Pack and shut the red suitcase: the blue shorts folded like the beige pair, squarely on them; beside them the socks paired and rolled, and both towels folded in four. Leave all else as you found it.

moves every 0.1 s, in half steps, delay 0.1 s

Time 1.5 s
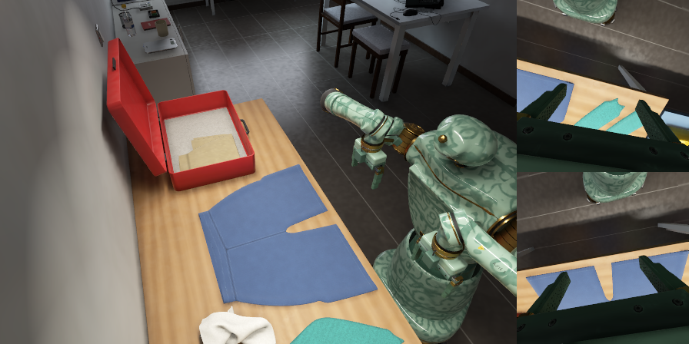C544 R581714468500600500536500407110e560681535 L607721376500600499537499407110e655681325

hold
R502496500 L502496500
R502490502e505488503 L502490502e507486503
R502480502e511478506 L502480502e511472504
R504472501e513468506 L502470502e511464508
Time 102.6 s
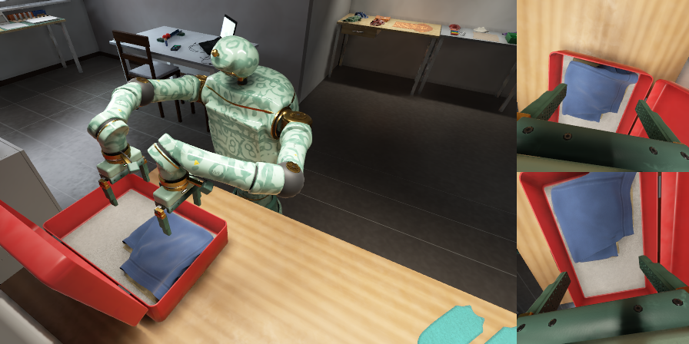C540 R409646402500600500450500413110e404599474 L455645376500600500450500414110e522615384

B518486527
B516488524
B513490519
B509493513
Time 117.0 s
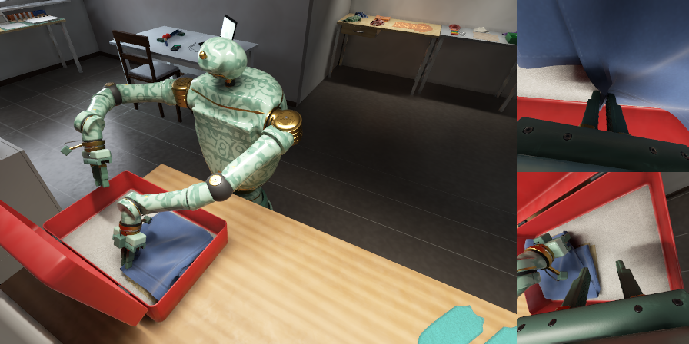C540 R366671434509588454420534550042e352629531 L396714380484587454584487447012e474649413

L500506500502500501496
hold
hold
hold
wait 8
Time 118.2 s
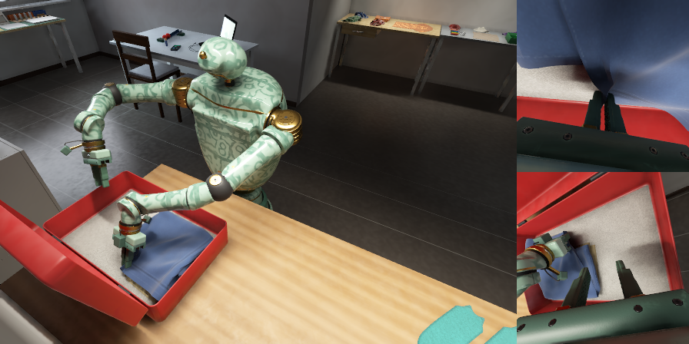C540 R366671435509588454421534550042e352629531 L396713380484587454584487447007e474649413

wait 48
L505498503
L508490503
L510484499
L509478501500500500495
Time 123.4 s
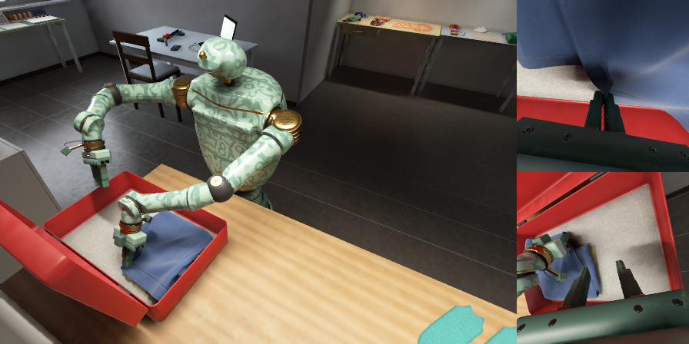C540 R365671434509588454421534550042e352629531 L396713380484587454584487447006e476649411

L509478504
L509478504
L509478501
L509478501502500501500e511484483
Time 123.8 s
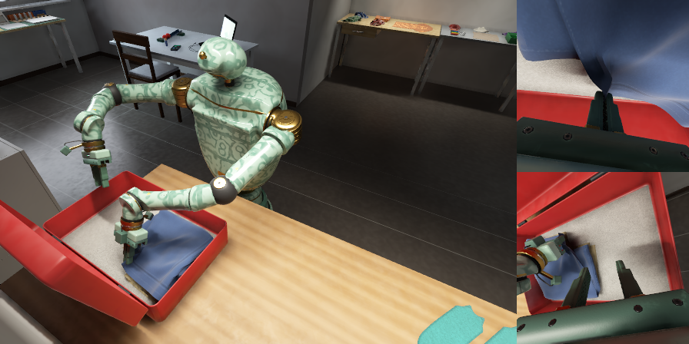C540 R365671434509588454421534550042e352629531 L398708380484587454584487447003e478648408

L515474503505500503500
L524470503509500508500
L529466502511500509500
L529466502511500509500
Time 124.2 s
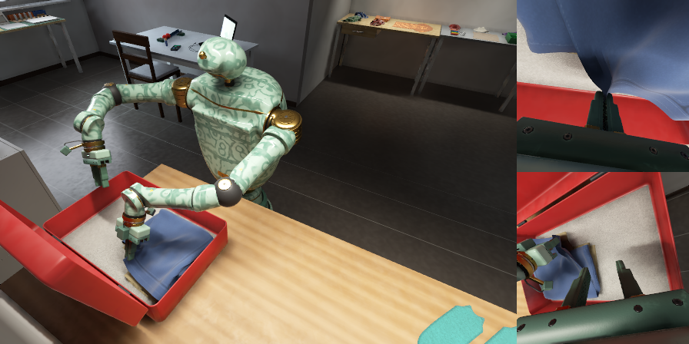C540 R365671434509588454421534550042e352629531 L401703381481588457584492446003e484645402

L527466503511498509500
L527468503511498509500
L528468501511500509500
L528468501511500509500
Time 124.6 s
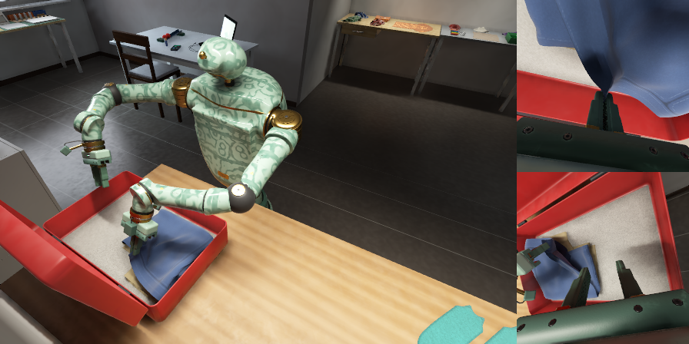C540 R365671434509588454421534550042e352629531 L407696381475589463585502447003e493643395

L527466503511500512500
R501500498 L527468503511500512500
R510506480497502501500 L531476501512502510500
R518514461494502501500 L533486500513502509500
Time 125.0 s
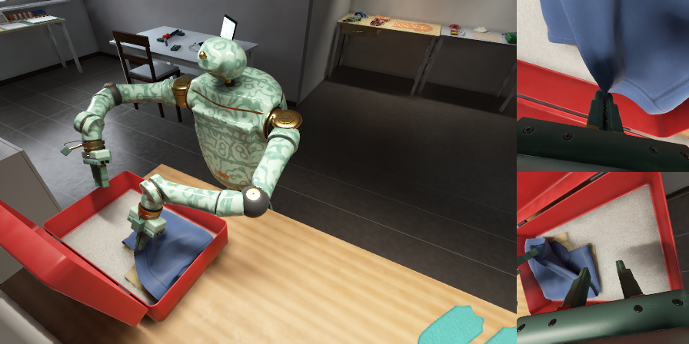C540 R365671434509588454421534550042e352629531 L413689382467590470584513447003e503642390

R520518451493502500500 L533490500515502510500
R520520451493502500500 L535490501517502511500
R520518454493502500500 L535490501517504511500
R520516454493502500500 L536490499515504510500
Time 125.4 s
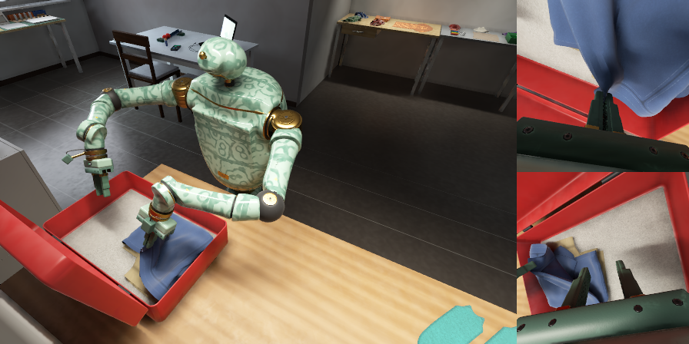C540 R369675425508586450421536550042e352632523 L420686382460589480581525448003e514643387

R519518453491504499500 L536490499515502510500
R519518453490504501500 L535488501517502511500
R520518454492502502500 L535488501517504511500
R520516454493502500500 L535490501515504510500
